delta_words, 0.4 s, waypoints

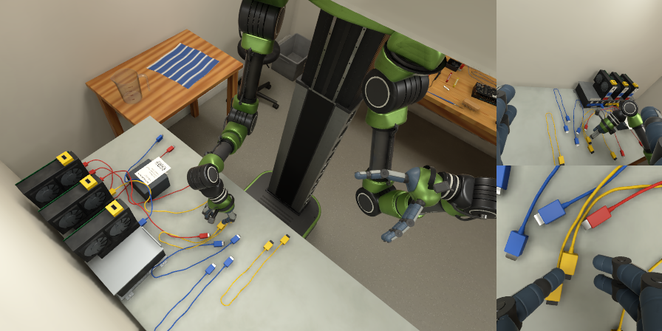R -34 1014 439, -10 99 -8, -95 -7 30, 29, tips 0 -24 145, 12 23 146, -12 22 147. L 331 589 299, -91 30 -29, -39 -34 86, 126, tips 0 75 145, 12 -74 147, -12 -74 147. Base. Camera 1934, 6 83 55, 100 -7 0

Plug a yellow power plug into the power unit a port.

R right 15 down 16 near 6 tipaway 9 cw 5 tipright 7 close 1t500501500i500500500m500500500 L right 0 tipaway 0 B500500500
